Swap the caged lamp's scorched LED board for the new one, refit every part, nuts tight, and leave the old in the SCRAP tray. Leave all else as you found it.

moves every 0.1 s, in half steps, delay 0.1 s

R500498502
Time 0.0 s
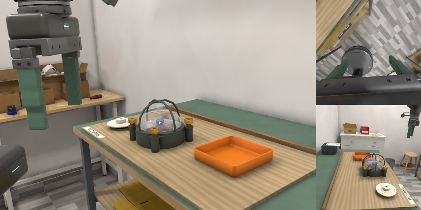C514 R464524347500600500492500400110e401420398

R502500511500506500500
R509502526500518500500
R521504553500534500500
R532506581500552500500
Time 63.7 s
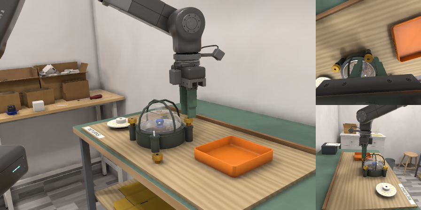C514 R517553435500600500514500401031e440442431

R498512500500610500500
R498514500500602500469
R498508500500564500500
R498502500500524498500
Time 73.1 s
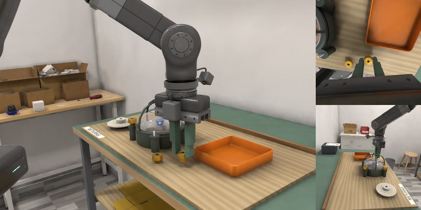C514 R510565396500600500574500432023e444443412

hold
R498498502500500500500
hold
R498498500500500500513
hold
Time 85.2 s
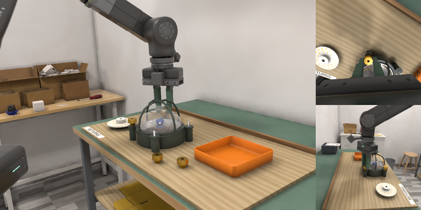C514 R501556458500600500598500480023e432438441

R498498500500392498510
R498498500500432500508
hold
R498498500500496498500
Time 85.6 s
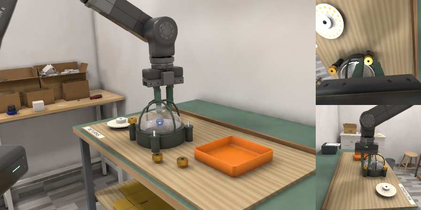C514 R501556458500600500591500542023e432438441

hold
hold
hold
hold
hold
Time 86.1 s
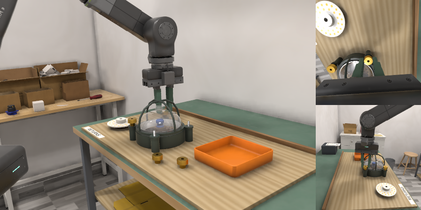C514 R501556458500600500591500542030e431438442

hold
hold
hold
R498490498500550500500
R498484498500598500500
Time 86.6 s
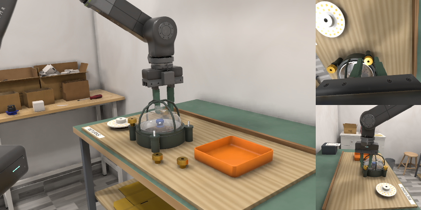C514 R501555458500600500596500528031e431438441

R498484498500614500500
R498488498502616500500
R498492498502618500500
R498496500500618500500
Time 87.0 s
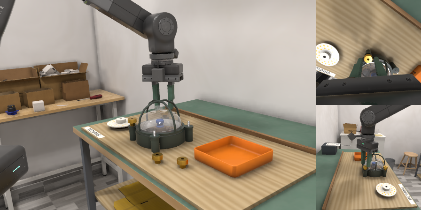C514 R501553458500600500583500445031e430437441

R498498500500616500500
R498498500500616500500
R498498498500618500500
R498498498500618500500
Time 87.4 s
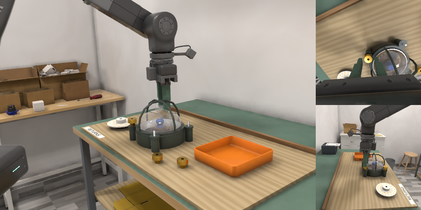C514 R501553458500600500510500400031e430437441

R496498497500616500500
R498498498500616500500
R498498500500616500500
R498500500500616498500
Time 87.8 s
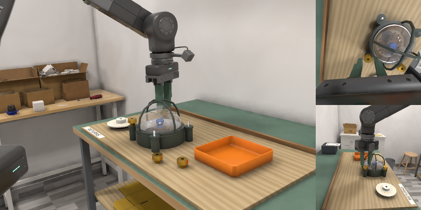C514 R501552458500600500429499429031e430437441

R498498500500616498500
R498498498502618500500
R498502498502618500500
R498508498500616500500
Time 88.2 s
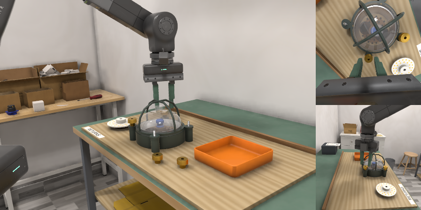C514 R501553458500600500400500499031e430437441

R496512499500616500500
R496512499500608500469
R498508498500568500500
R500502498500524498500
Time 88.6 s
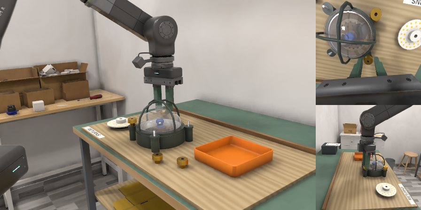C514 R501555458500600500432500573031e432438441

hold
R498498498
hold
R498498498500492500500
R498498498500452500500
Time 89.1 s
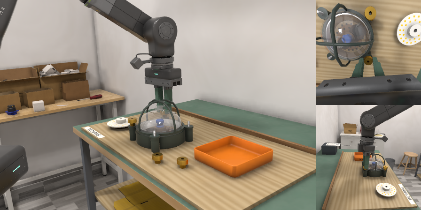C514 R501556458500600500433500575023e431438441

R498498498500408500500
R498498498500386500500
R498498498500382500500
R498498498500384500500
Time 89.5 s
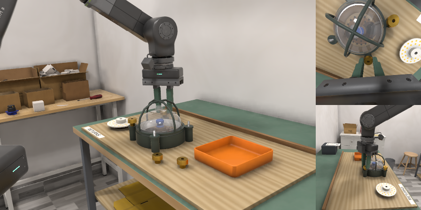C514 R501556458500600500401500515023e432438441

R498498498500384500500
R498498498500382500500
R498498498500382500500
R498498498500384498500
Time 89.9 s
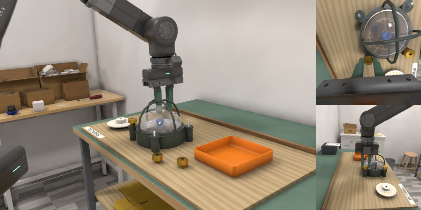C514 R501556458500600500426500433023e432438441

R498498498500384498500
R498498498500382500500
R498498498500382500500
R498498498500382498500
